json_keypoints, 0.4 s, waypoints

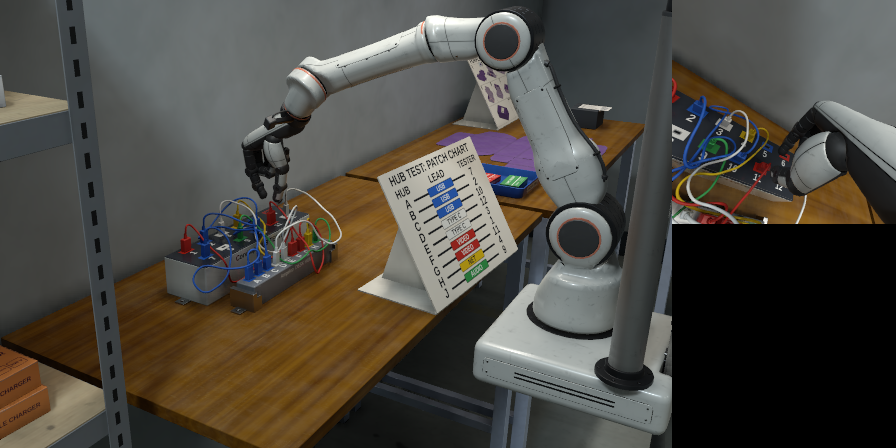R 750 5 1035, -3 -9 -100, 99 -15 -2, 9, tips 21 44 176, 23 88 178, 8 61 106, -14 57 94, -30 56 85. Base. Camera -199 1270 1560, 49 -80 -36, -85 -52 1
{"arm": {"points": [753.8, 15.7, 1154.6, 735.9, 7.5, 1035.4, 764.6, 3.3, 1034.9], "thumb": [21.3, 44.4, 176.5], "index": [23.0, 88.1, 177.9], "middle": [8.0, 61.5, 105.8], "ring": [-14.1, 57.3, 93.9], "little": [-29.9, 55.7, 84.8]}, "base": [0.0, 0.0, 0.000]}

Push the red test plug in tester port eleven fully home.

{"arm": {"points": [753.0, 15.4, 1148.3, 735.1, 7.2, 1029.0, 763.8, 2.9, 1028.5], "thumb": [21.4, 45.2, 176.4], "index": [22.7, 88.4, 177.8], "middle": [7.3, 61.5, 105.8], "ring": [-14.1, 57.2, 93.5], "little": [-30.3, 55.3, 85.2]}}
